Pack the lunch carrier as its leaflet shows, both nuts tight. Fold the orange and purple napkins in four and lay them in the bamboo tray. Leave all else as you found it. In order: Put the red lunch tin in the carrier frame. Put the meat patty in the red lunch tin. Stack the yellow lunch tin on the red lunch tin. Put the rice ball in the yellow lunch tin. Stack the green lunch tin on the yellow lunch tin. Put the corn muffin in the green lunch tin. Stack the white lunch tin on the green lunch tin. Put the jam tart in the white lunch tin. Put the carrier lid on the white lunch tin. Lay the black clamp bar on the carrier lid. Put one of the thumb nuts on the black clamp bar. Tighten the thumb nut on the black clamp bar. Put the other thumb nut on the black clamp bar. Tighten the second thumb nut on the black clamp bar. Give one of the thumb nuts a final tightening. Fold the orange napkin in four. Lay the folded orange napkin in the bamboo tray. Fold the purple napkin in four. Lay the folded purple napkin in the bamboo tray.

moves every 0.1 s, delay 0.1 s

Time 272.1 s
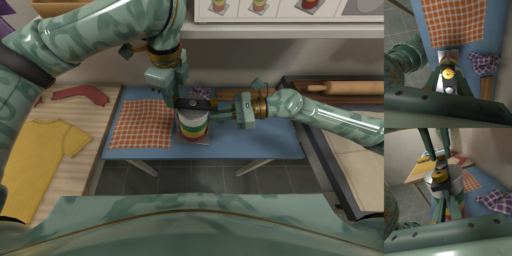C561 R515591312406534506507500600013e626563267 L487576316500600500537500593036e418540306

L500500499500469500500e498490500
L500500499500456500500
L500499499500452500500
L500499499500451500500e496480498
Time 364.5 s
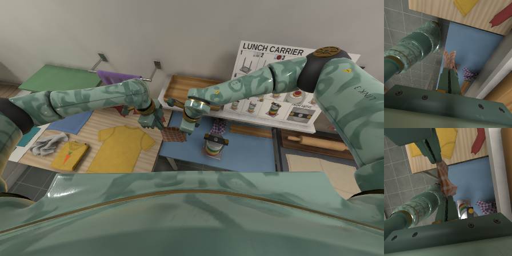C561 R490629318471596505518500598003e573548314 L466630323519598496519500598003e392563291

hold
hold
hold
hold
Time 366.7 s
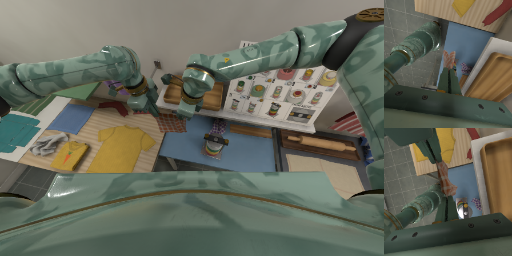C561 R490606320471596506519500598003e576533315 L466606325519598496519500598003e390549295

R502482514505500498500 L501482515505500500500
R503483518507500498500 L501483519507500499500
R503485522509500498500 L502484522509500498500
R504487524510500498500 L502487524510500498500
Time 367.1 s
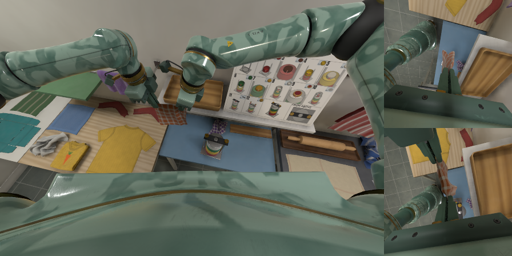C561 R491598326473595512519493598003e576527314 L467598331521598503519493598003e391546296

R504489524510500498500 L502490525510500499500
R504493524509500498500 L503493524510500499500
R504496523509500497500 L503496523509500499500
R504498523509500498500 L502498523509500498500
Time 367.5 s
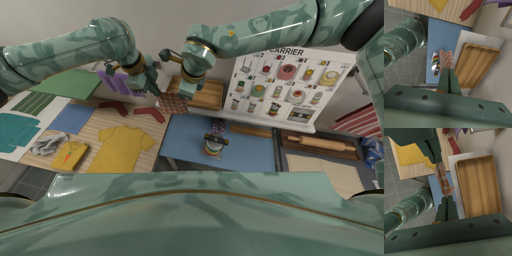C561 R492593337475593525519479596003e575523314 L468594342523596516519479596003e392546297

R504499523509500498500 L502499523509499498500
R504500523510500498500 L503500523510499498500
R505500523510501498500 L503500524510500499500
R505501524509501498500 L503500524510500499500
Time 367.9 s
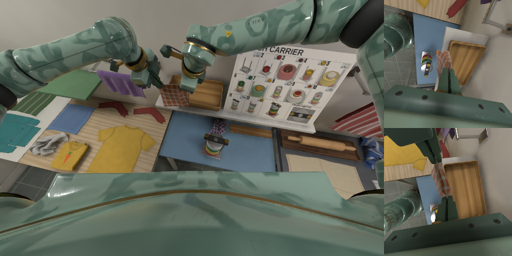C561 R493593347477590538518466592003e574522314 L469593352526592529518466592003e394548298

R505501525509500497500 L503501524510500498500
R504501524510500497500 L503500524510500498500
R504500524509500498500 L502500524509499498500
R505500523508500498500 L503501524509499498500
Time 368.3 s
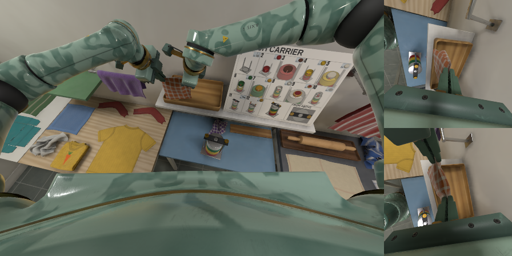C561 R495593358480584550517453587003e572523314 L471594363528587541518453587003e396552298

R505501523508500498500 L503501524508500499500
R505502523508501499500 L503501523508500499500
R505503523507501499500 L503502523508499499500
R505505522507500498500 L503504523507499499500
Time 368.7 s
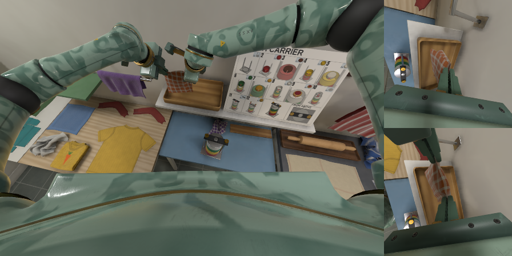C561 R496594367482579558516444581003e571525315 L472594372530581550517444581003e399555300

R505506522507500498500 L503506522506500499500
R506507522506500499500 L503507522506500499500
R506508522506500499500 L503508522507499499500
R506509521506500498500 L504508521506499499500
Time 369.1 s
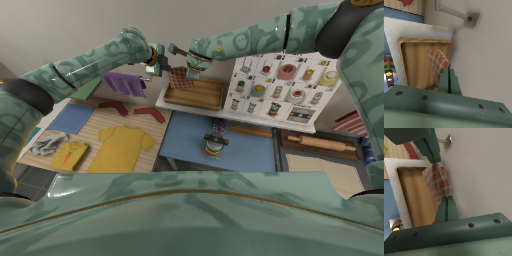C561 R498596377483574565515436576003e569529315 L474596382532576557515437576003e404558301

R506508519505500498500 L503508520505500499500
R504506514504500499500 L502506515504500500500
R503504509 L500504509503499500500
R503502504
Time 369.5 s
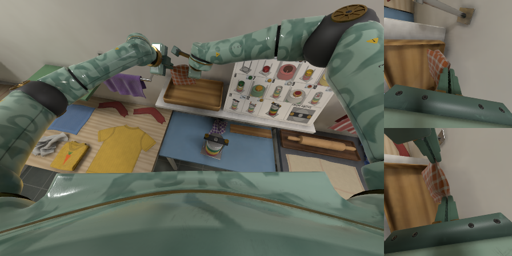C561 R500600386484569571513431571003e567533315 L476600391533571562514431571003e409561303

L499500500
L499499500
hold
hold
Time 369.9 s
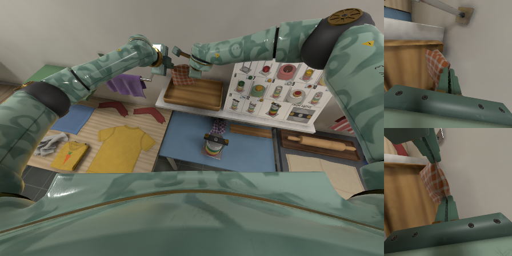C561 R500600388484568571513430570003e567534316 L476601392533570564514430570003e410562303

hold
hold
hold
hold
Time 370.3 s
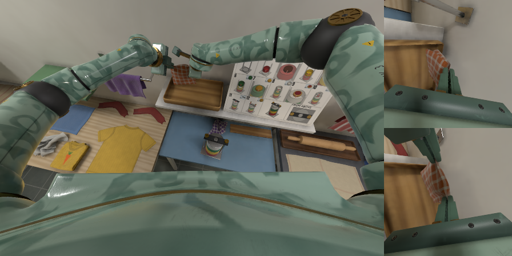C561 R500600388484568571513430570003e567534315 L476601392533570564514430570003e410562303

hold
hold
hold
hold
hold
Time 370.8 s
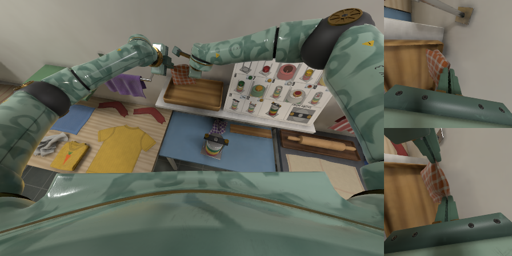C561 R500600388484568571513430570003e567534316 L476601392533570564514430570003e410562303

hold
R502501502501501500500 L499500502
R502502506 L500501505
R502502509501501499500 L500502509501500501500
R503503511 L500503512
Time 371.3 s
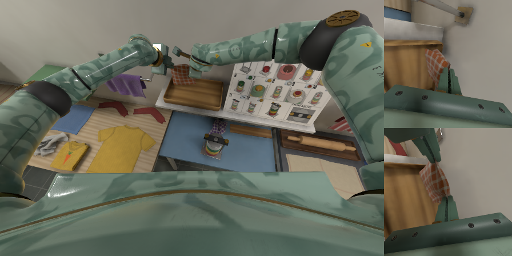C561 R500601389484568572514429569003e567535316 L476601394533570564514430570003e411562304

R502505511 L500504511
R502505509 L500504509
R502505505 L499504505
R501505501 L499505501
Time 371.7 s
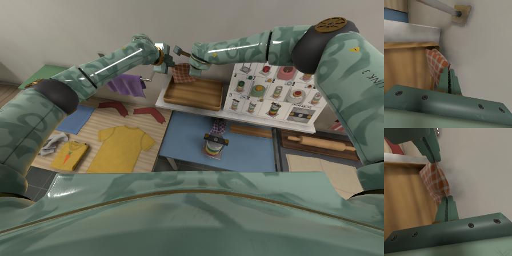C561 R501602393485568572514429569003e564537316 L477603398532570564515429569003e415562305

R500506497 L498506497
R500506494 L497506494
R499507491 L497507491
R499508490e499498500 L497507490
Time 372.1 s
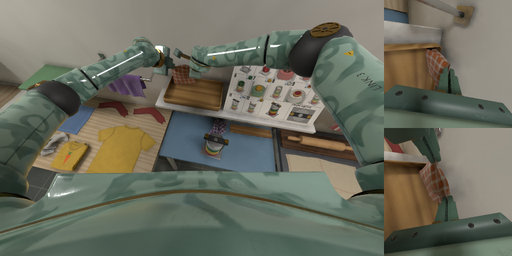C561 R501605393485567572514429569003e564539316 L476605398532569564514429569003e414563304

R499508489e500500500 L496507489
R499507489e501501500 L497507489
R499508491e502503499 L497508491
R499508492499500500500e500505500 L497508492499500500500
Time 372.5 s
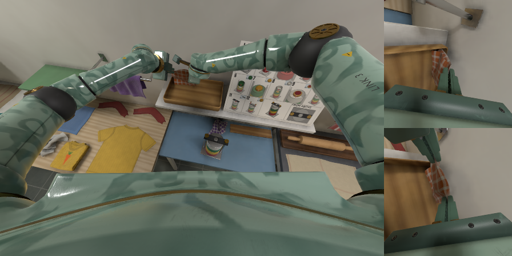C561 R500609388485567572514429569003e564539316 L476609393532569564514429569003e411565302

R500508492e500503500 L497508491
R500508492499500500500 L497508491499499500500
R499508491 L497507492498499501500
R499508491498501500500 L497508492498500501500
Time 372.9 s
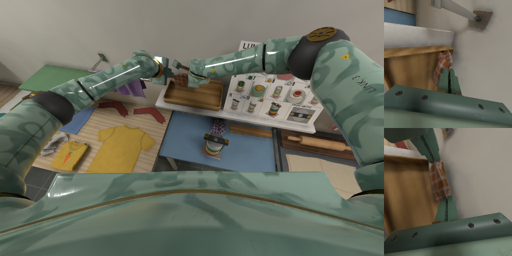C561 R499612386484568572514430570003e564541315 L475612390533570563514430570003e409567300

R500509492498501500500 L498508492498500501500
R500509492498500500500 L498508492498500501500
R500508492498500500500 L497508492498500501500
R499508492497500500500 L497508492498500501500
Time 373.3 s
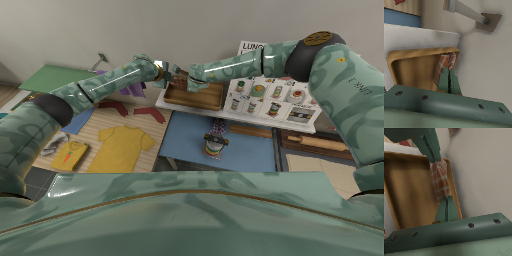C561 R499615382484570570514432572003e564542315 L474615387532572561515432572003e408568299

R499508492497500500500 L497508492498499501500
R499508492498500501500 L497508492497499501500
R500509492498500501500 L497508492497500501500
R500509492497500500500 L498509492497500501500
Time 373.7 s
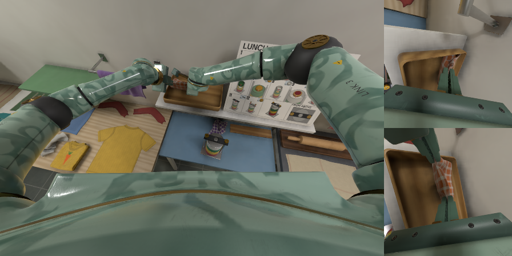C561 R498619378483573567515435574003e565544315 L474619383531575558515435575003e407569298

R500509492497501500500 L498509492497500501500
R499509492497501500500 L497508492497500500500
R499509493497500500500 L497508492497499501500
R499508493496500500500 L497508492497499501500
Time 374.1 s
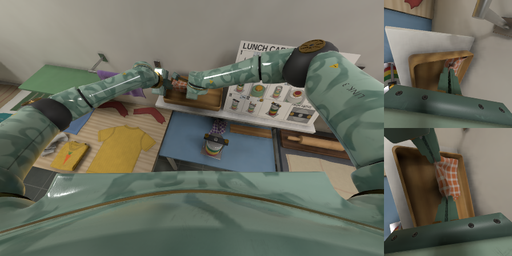C561 R497623375483575564516438577003e564546315 L473623380531578555516439578003e406570297

R500508492496500501500 L498508493496500501500
R500509492496500501500 L498509493496500501500
R500509493496500501500 L498509492496500501500
R499509493496500500500 L498509492496500501500
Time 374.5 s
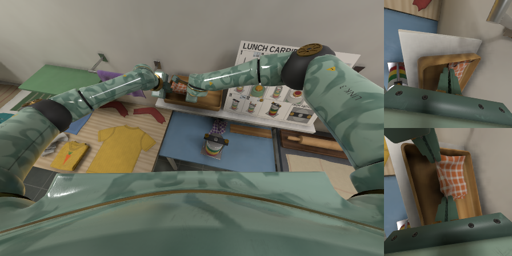C561 R497627372482579559516443581003e564548315 L472627377530581551516443581003e406571297

R499509492496500500500 L497508493496500501500
R499508493496500501500 L498507493496500501500
R500506495 L499506495497500501500
R501504496498501500500 L499504496
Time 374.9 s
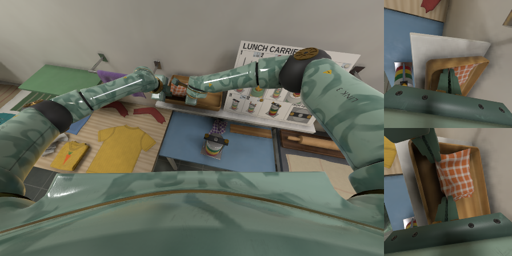C561 R496630369481582554517448584003e564550314 L472630374529584546517448584003e406571297

L499502497499500501500
L499500499
hold
hold
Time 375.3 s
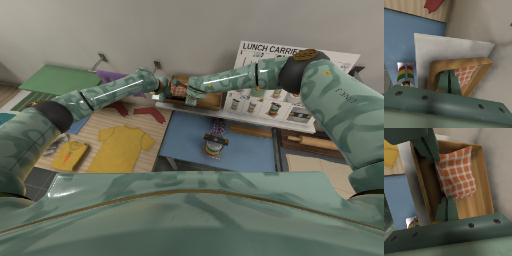C561 R496631369481583553518450585003e564550314 L472631373529585544518450585003e407571297

R502500500 L501500500
R503500500 L502500500
R504500500 L502499500
R504500500 L502499500
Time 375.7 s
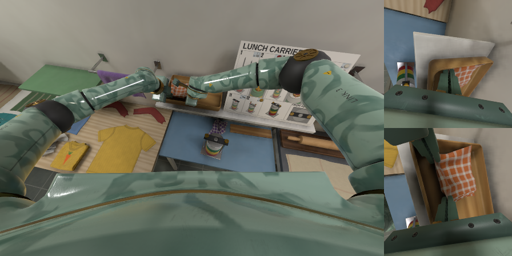C561 R496631369481583553518450585003e565550314 L472631373528585544518450585003e407571297

hold
hold
hold
R502499502500500500514 L500498502500499500514
R502497504 L500497504
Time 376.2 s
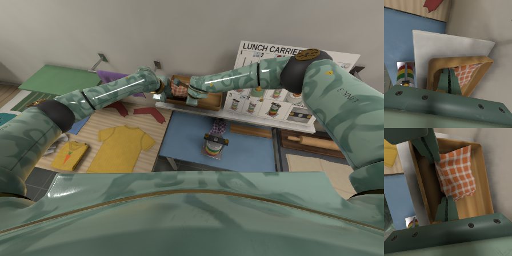C561 R497631369481583553517450585003e565550314 L473631373528585544518450585003e408571297

L502497503
hold
hold
hold
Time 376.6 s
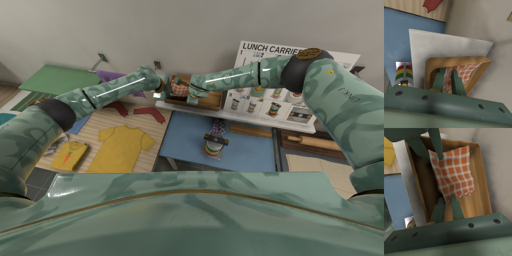C561 R498631370481583553518450585017e565549314 L473631374528585544517450585017e408571298

hold
hold
R501498500501500500513 L500498500500500500513
R501496500 L499496500
